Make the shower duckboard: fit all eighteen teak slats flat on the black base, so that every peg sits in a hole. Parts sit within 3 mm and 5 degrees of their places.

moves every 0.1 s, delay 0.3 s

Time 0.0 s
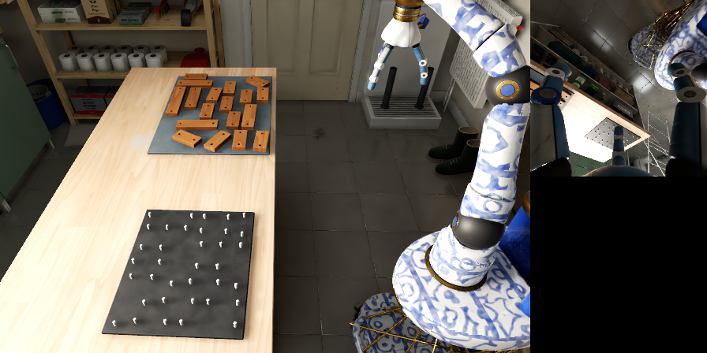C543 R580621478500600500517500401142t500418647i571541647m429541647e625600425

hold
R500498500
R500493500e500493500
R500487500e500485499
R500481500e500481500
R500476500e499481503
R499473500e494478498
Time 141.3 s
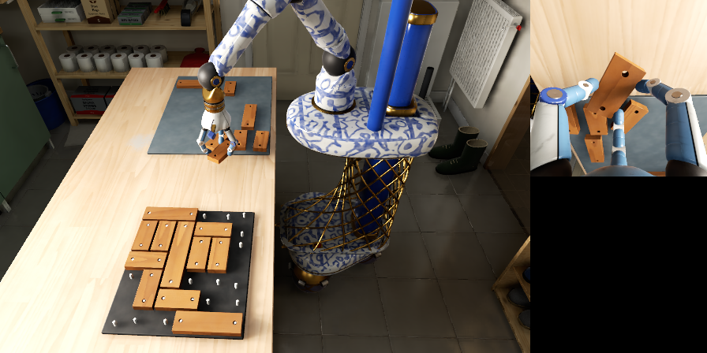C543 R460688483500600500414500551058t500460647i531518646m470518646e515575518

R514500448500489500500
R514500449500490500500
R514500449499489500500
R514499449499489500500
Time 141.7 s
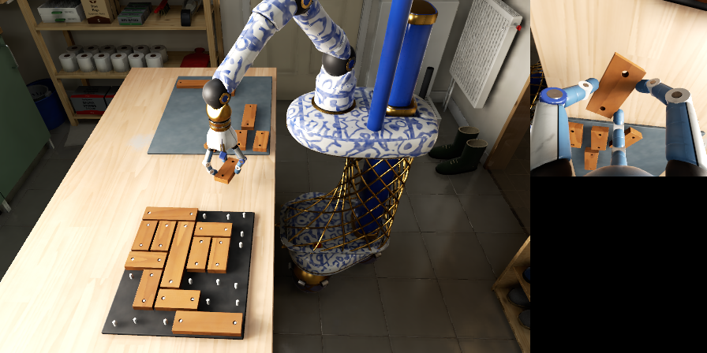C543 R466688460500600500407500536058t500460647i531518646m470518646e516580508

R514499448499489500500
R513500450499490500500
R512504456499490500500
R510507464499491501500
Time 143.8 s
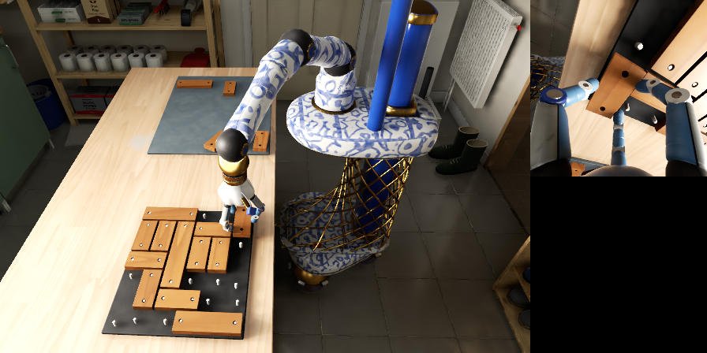C543 R478695417500600500400500504058t500460647i531518646m469518646e516604484

R500501500t500502500i500499500m500499500
R500501500500500499500t500499500i501500500m499500500
Rt500499500i502501500m499501500
Rt500498500m498501500
R500499500t500498500i504502501m497501500
R500492500t500495500i509504501m493503500
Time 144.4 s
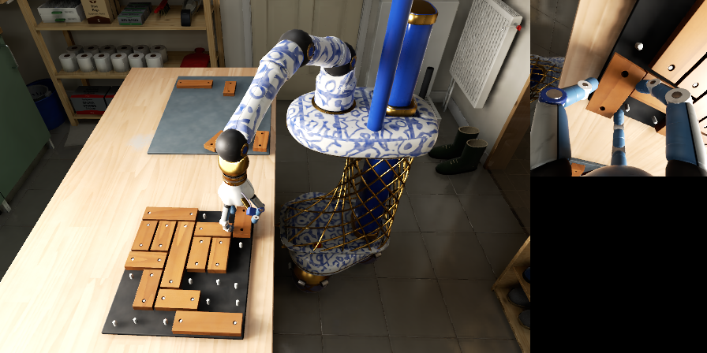C543 R478695417500600499400501504059t500459647i530518646m469518646e516604484

R500485503t500493500i511506501m491505500
R499483515t500496500i508504500
R497486528
R495492541
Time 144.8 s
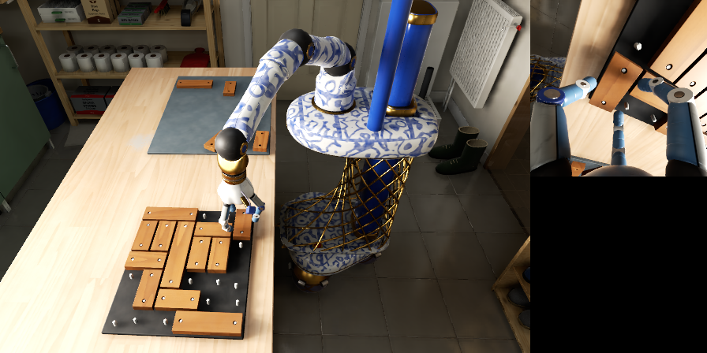C543 R478693417501600500400501504069t500455647i536521647m465520646e516604484

R494497549
R494499553
R494500553
R493500554
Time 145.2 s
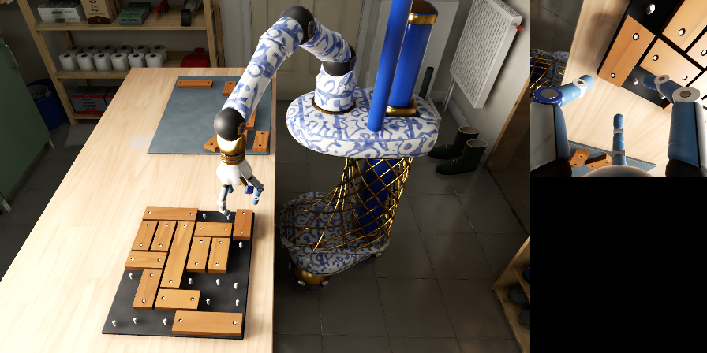C543 R476688431501600499400501504080t500452647i542524647m459524646e516593492

R493499554
R494499553
R494500554
R493500554
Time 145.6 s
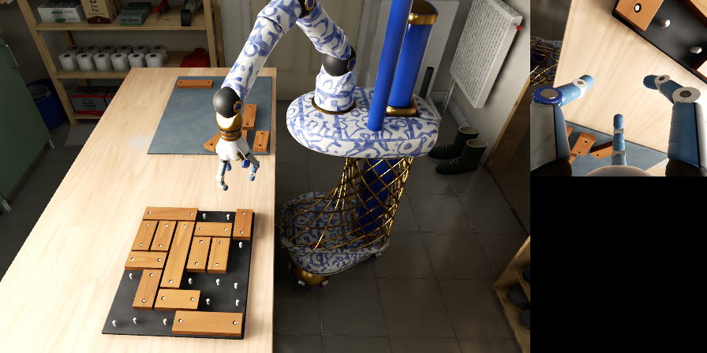C543 R473688454500600499400501504080t500452647i542524647m459524646e517581505

R493500553501501500500
R494500552
R494500554
R493499553
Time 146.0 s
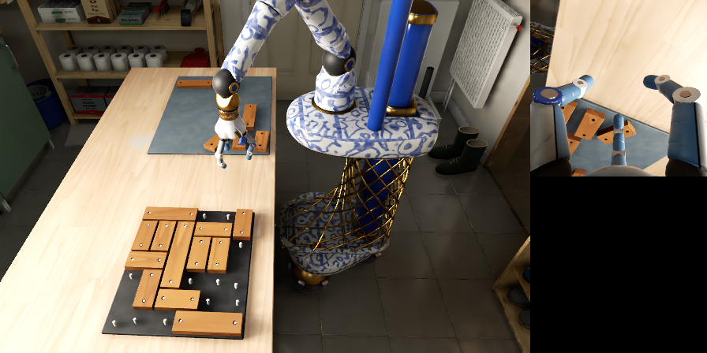C543 R470688478500600499400500504080t500452647i542524647m459524646e518573518

R494499553
R494500553
R494500554
R494500554
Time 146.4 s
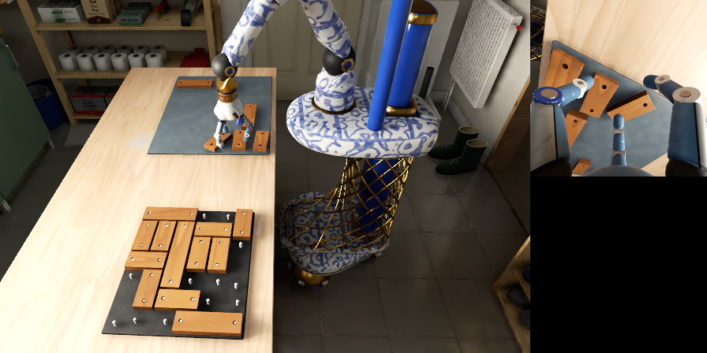C543 R468688502500600499400500505080t500452647i542524647m459524646e519569528

R493500552
R493500553
R494500553
R495500553
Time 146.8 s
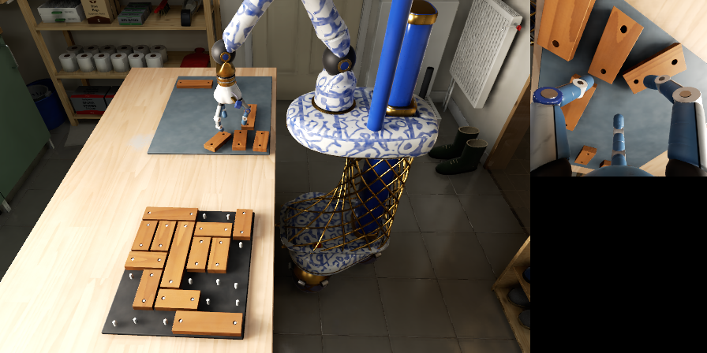C543 R465688526500600499400500505080t500452647i542524647m459524646e520567538

R494500553
R494500553
R494499554
R494499554501501500500
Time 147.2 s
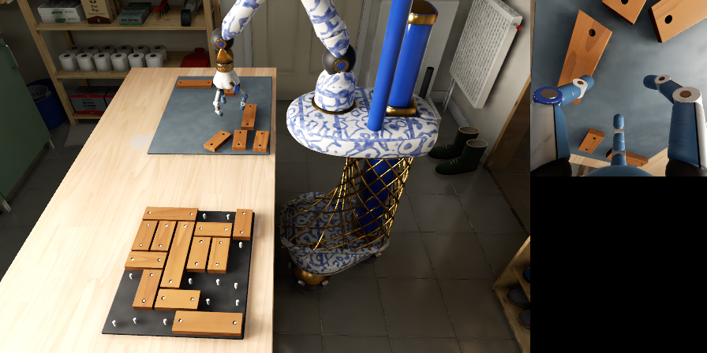C543 R462688549500600499400500505080t500452647i542524647m459524646e519567547

R494500553
R494500553
R494500552
R495503546
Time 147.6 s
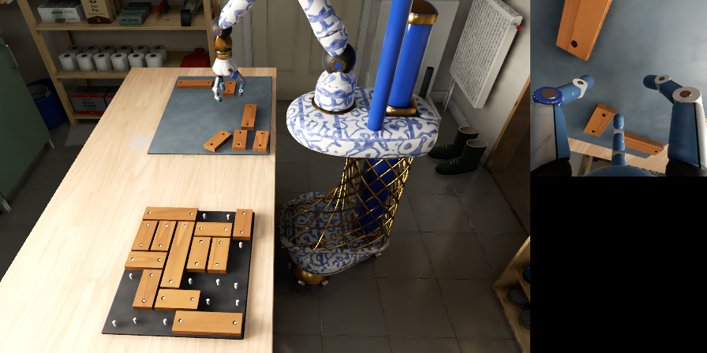C543 R459688573500600499400501505080t500452647i542524647m459524646e516569555

R496506538
R497507525
R498506515
R499503506
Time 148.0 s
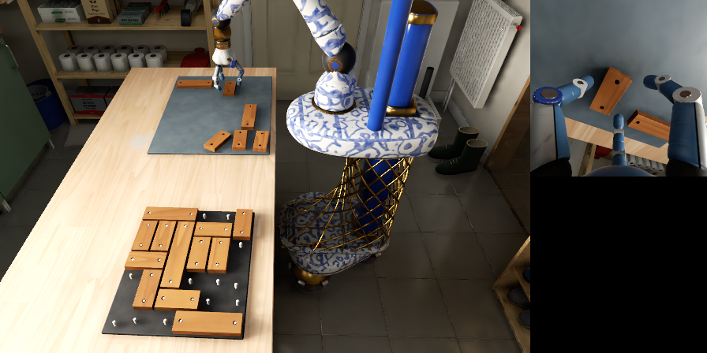C543 R456688592501600499400501505080t500452647i542524647m459524646e512573565

hold
R500500500
hold
hold
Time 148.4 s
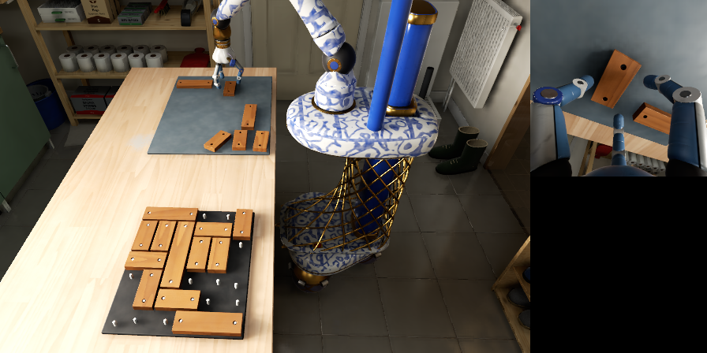C543 R455691600500600500400500505080t500452647i542524647m459524646e510576569

hold
R501504499500498500500t500506500i495497500m505497500
R501510498500497500500t500511500i490495500m510495500
R500514499t500503500i496498500m504498500
R500514500t500506499i492495499m508495499
R500509500t500504500i497498500m502498500
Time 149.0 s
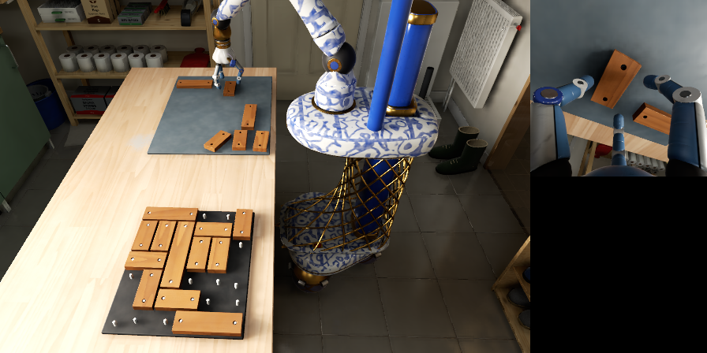C543 R455691600500600500400500505080t500452647i542524647m459524646e509576569

Rt500504499m503498499
R500500500t500506499i495497499m505497499
hold
Rt500507499i494495499m506495499
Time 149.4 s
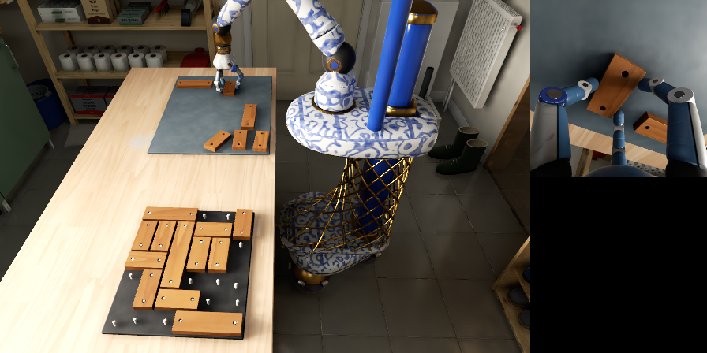C543 R456697600500600500400500503062t500460647i533519646m467519646e507579571

R500498500t500508499
R500488500i497495499m503495499
R500477498500499500500
R501477486500495500500
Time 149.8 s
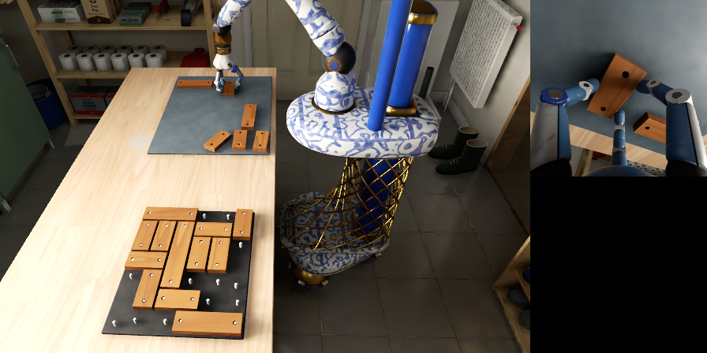C543 R456697600500600500400500503057t500461647i530519646m471519646e507579571

R501484471500491500500t500507498i500496499m500495499
R501492458500488500500t500506499i501496500m499495500
R501497448500487500500
R501499445500487500500t500507498m501495499
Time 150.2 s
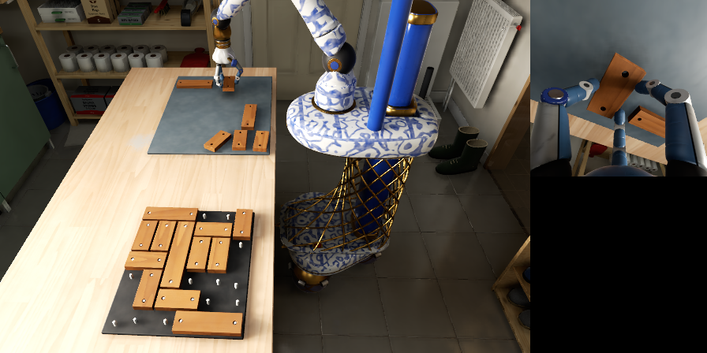C543 R456689595500600500400500498056t500461647i529518646m471519646e511575568

R501500445500486499500t500508498i500495499
R501500445499486499500m501495499
R502500444499487500500
R502500444499487500500
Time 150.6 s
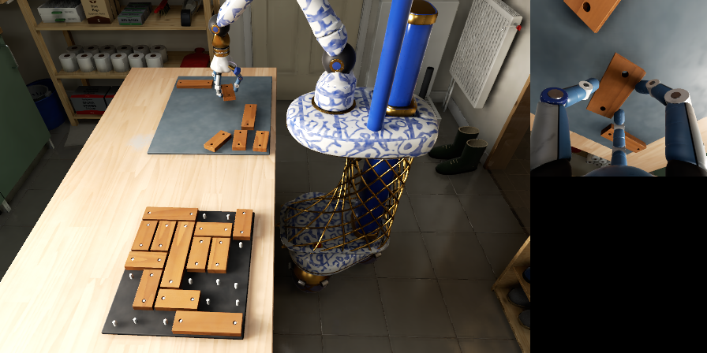C543 R456688573500600501402500478057t500460647i529518646m471518646e515570559

R501499445500487500500
R501499444500486500500
R501500444499486500500
R501500444499486500500
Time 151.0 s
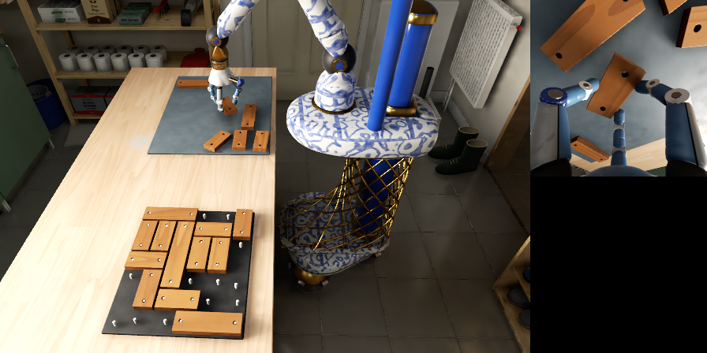C543 R457688551500600500408500461056t500460647i529518646m471518646e516569551

R501499445499487500500
R502500445500487500500
R502500445500487500500
R501500445499487500500
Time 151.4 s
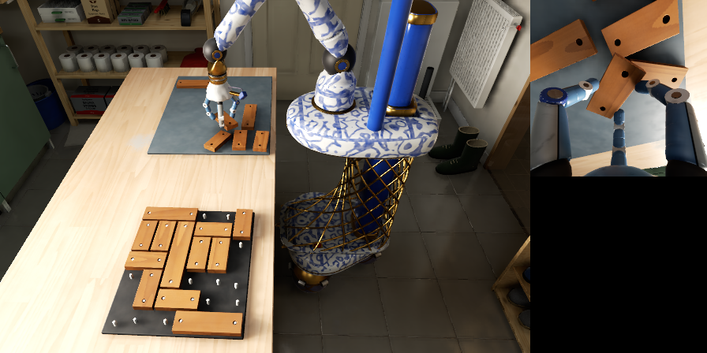C543 R458688523500600500420500440056t500460647i529518646m471518646e515569542

R501500445499486500500
R501500445499486500500
R502499444499486500500
R502499445500487500500
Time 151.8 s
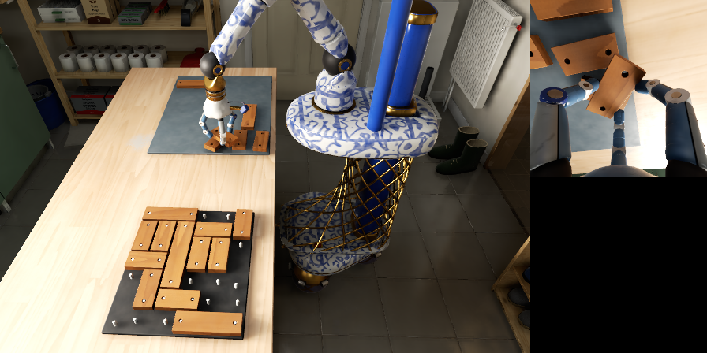C543 R459688499500600501434500425056t500460647i529518646m471518646e512572533

R501499444500487500500
R501500445499487501500
R502500446499487501500
R502500445499486500500
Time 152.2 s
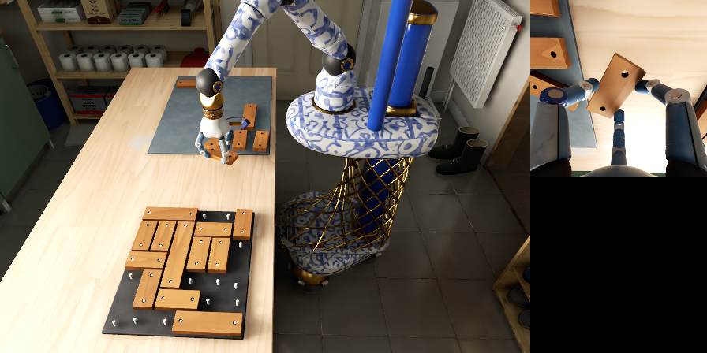C543 R460687474501600501451501413056t500460647i529518646m471518646e508578523

R501500444499486500500
R501500444499487501500
R502500447499487501500
R501504453499487501500
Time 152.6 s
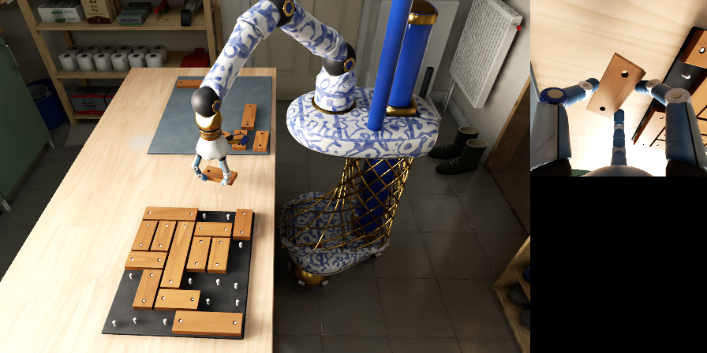C543 R460688450501600501470501404056t500460647i529518646m471518646e504588510

R500507461499489501500
R501508473499492500500
R501507485499495500500
R500504494
